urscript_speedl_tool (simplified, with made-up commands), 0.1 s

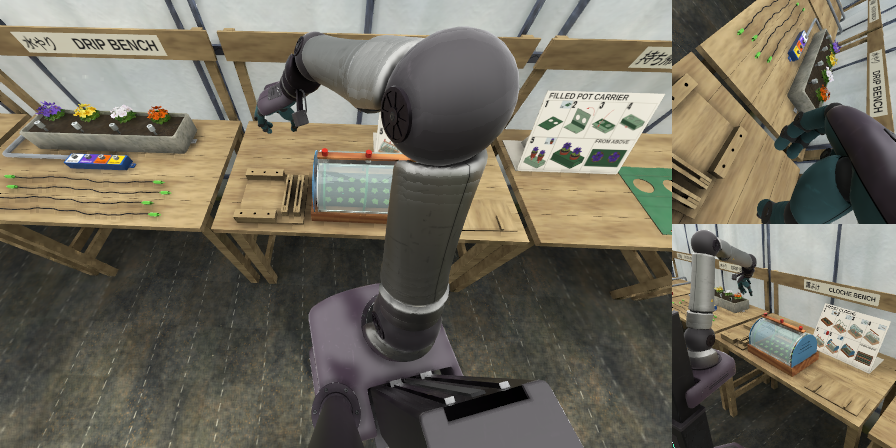R -147 432 558, 2 94 34, -100 0 5, 50, tips 15 14 125, 24 79 126, 7 79 125, -10 41 66, -21 39 60. Base. Camera 787, 0 86 51, 100 0 0

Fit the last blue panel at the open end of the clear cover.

halt
